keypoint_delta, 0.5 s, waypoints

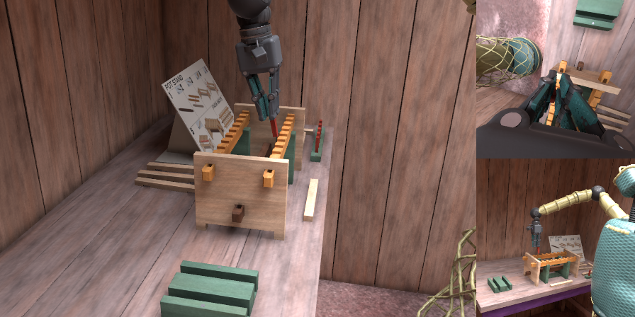R 65 292 930, 19 98 -4, -93 19 30, 9. Base. Camera 621, 0 40 92, 100 0 0

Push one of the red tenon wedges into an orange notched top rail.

R492567477493502506508498497 B500500500
